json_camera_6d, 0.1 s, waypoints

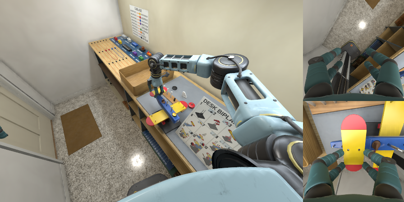R 25 -57 701, 0 64 77, 50 67 -56, 41, tips 18 -28 130, 19 29 131, -19 29 131, -19 -28 130. L -441 116 273, 0 63 77, 27 -74 61, 56, tips 19 36 131, 19 -36 131, -19 -36 131, -19 36 131. Base. Head -21 50. Camera 699, 0 -64 -77
{"right": {"position": [0.025, -0.057, 0.701], "rotation": [0.868, -0.382, 0.317, 0.496, 0.667, -0.556], "gripper": 0.041, "thumb": [0.018, -0.028, 0.130], "index": [0.019, 0.029, 0.131], "middle": [-0.019, 0.029, 0.131], "ring": [-0.019, -0.028, 0.130]}, "left": {"position": [-0.441, 0.116, 0.273], "rotation": [-0.963, -0.208, 0.172, 0.270, -0.745, 0.610], "gripper": 0.056, "thumb": [0.019, 0.036, 0.131], "index": [0.019, -0.036, 0.131], "middle": [-0.019, -0.036, 0.131], "ring": [-0.019, 0.036, 0.131]}, "base": [0.000, 0.000, 0.000], "head": [-0.361, 0.880]}

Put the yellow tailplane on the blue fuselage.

{"right": {"position": [0.015, -0.069, 0.711], "rotation": [0.865, -0.379, 0.329, 0.501, 0.667, -0.551], "gripper": 0.026, "thumb": [0.018, -0.001, 0.120], "index": [0.019, -0.016, 0.108], "middle": [-0.019, -0.014, 0.109], "ring": [-0.019, 0.014, 0.108]}, "left": {"position": [-0.442, 0.116, 0.273], "rotation": [-0.963, -0.210, 0.169, 0.270, -0.745, 0.610], "gripper": 0.057, "thumb": [0.019, 0.037, 0.131], "index": [0.019, -0.036, 0.131], "middle": [-0.019, -0.036, 0.131], "ring": [-0.019, 0.037, 0.131]}, "base": [0.000, 0.000, 0.000], "head": [-0.361, 0.880]}
